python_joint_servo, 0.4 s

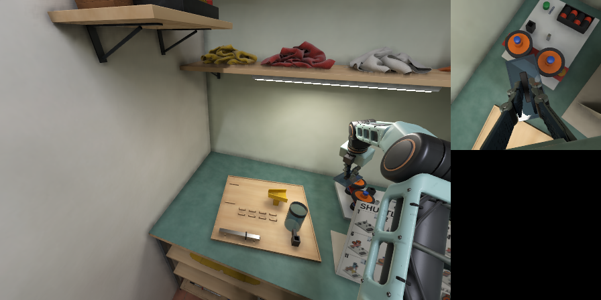R joints 18 51 14 61 -30 52 47, 741 -189 233, 30 -27 -91, -66 -75 0, 13. Torso joints 401. Base. Camera 3 165 756, 78 28 -56, 33 -94 0
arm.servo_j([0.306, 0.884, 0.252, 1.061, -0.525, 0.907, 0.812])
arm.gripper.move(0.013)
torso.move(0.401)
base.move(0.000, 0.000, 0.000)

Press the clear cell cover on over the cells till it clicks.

arm.gripper.move(0.000)
base.move(0.000, -0.066, 0.000)
